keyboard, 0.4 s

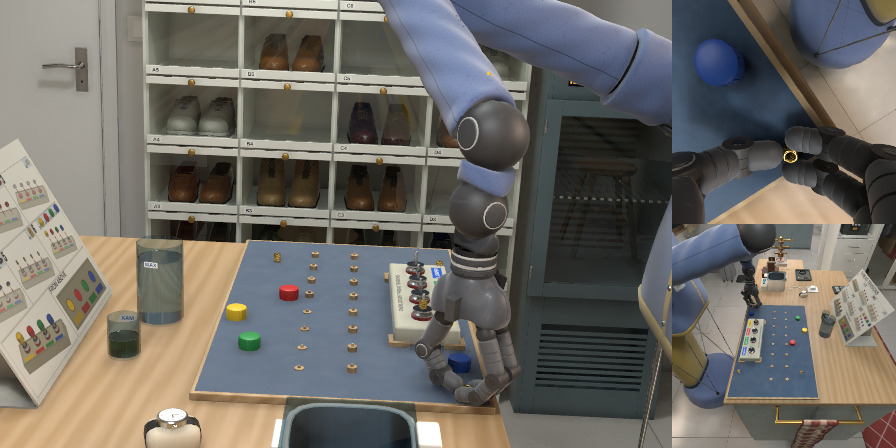R 197 595 1204, 0 100 1, 76 0 -65, 0, tips 0 -13 158, 15 10 159, -15 9 160. Camera 610, 1 29 96, 100 -4 0

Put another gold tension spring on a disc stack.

> r10
